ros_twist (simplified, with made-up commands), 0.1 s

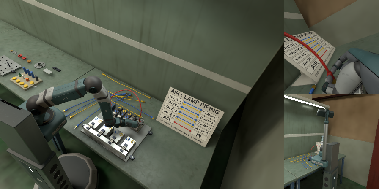R 430 -497 91, 88 -29 -37, -28 -96 8, 2, tips 20 34 106, 19 57 108, 7 45 62. Base. Camera -361 -746 1156, 68 23 -70, 39 -92 9

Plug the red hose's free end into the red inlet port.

twist: {linear: {x: -0.009, y: 0.005, z: -0.017}, angular: {x: -0.30, y: -0.10, z: 0.00}}
gripper: {position: 0.000}
thumb: {thumb_x: 0.010, thumb_y: 0.070, thumb_z: -0.051}
index: {index_x: 0.010, index_y: -0.060, index_z: -0.050}
middle: {middle_x: 0.000, middle_y: 0.000, middle_z: 0.000}
cmd_vel: {linear: {x: 0.000, y: 0.000}, angular: {z: 0.00}}
